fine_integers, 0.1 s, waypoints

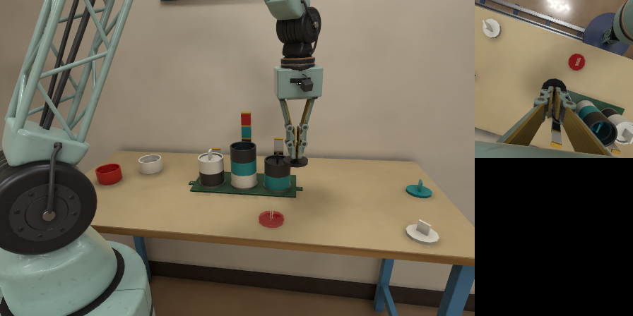R 424 -504 954, -1 -2 -100, 4 100 -2, 5. Base. Camera -392 -301 1289, 92 -3 -39, -5 -100 -3
42410,-50404,95389,-693,-31360,360,492,0,0,0

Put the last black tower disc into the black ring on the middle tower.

47867,-43032,99510,-2254,-31373,69,0,-6,-19,-1
